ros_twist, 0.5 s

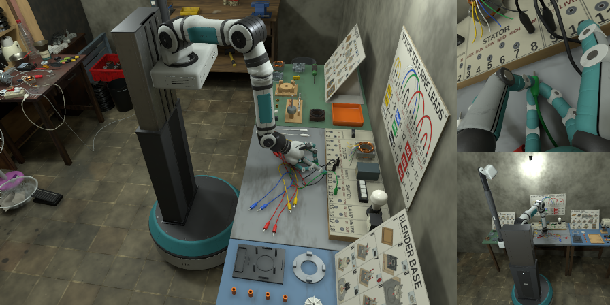R 634 -151 21, 77 17 -62, -59 -20 -79, 7, tips 0 -11 143, 90 -29 145, 8 10 144, -8 7 143, -89 -29 145. Base. Camera 557 -1238 1017, -19 73 -66, 98 20 -7

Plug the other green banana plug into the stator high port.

twist: {linear: {x: 0.010, y: 0.001, z: 0.036}, angular: {x: -0.06, y: 0.02, z: 0.03}}
gripper: {position: 0.000}
thumb: {thumb_x: 0.000, thumb_y: 0.008, thumb_z: -0.006}
index: {index_x: -0.002, index_y: 0.000, index_z: 0.000}
middle: {middle_x: -0.005, middle_y: -0.010, middle_z: -0.009}
ring: {ring_x: 0.006, ring_y: -0.006, ring_z: -0.006}
little: {little_x: 0.000, little_y: 0.000, little_z: 0.000}
cmd_vel: {linear: {x: 0.000, y: 0.000}, angular: {z: 0.000}}
